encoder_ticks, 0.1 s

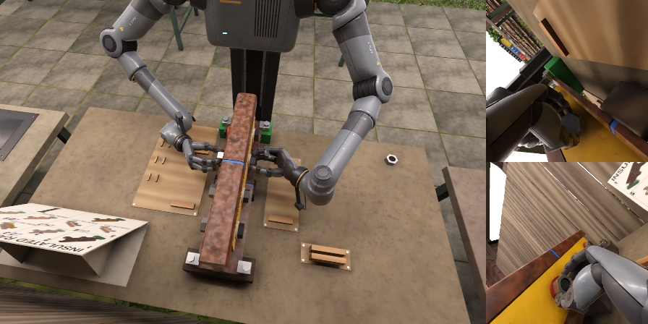R joints 11 57 -67 107 45 40 70, 433 -59 115, 1 100 0, 97 -1 23, 35, tips 17 19 123, 26 69 125, 6 72 125, -13 40 66. L joints 25 41 -34 86 128 -96 162, 428 65 113, 0 -100 0, 96 0 28, 35, tips 16 -17 124, 26 -69 124, 6 -67 125, -13 -40 67. Torso joints 697. Base. Camera 840 87 795, -51 -8 -86, -15 99 0
2169,2698,1284,3260,2555,2501,2850,35,17,19,123,26,69,125,6,72,125,-13,40,66,2331,2519,1660,3025,3501,952,3893,35,16,-17,124,26,-69,124,6,-67,125,-13,-40,67,697,0,0,2048

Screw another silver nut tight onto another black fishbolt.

2166,2703,1288,3271,2564,2484,2855,17,18,39,119,25,61,123,6,62,122,-13,40,64,2328,2522,1663,3034,3493,958,3881,32,17,-23,123,26,-67,124,6,-65,125,-13,-40,66,697,0,0,2048
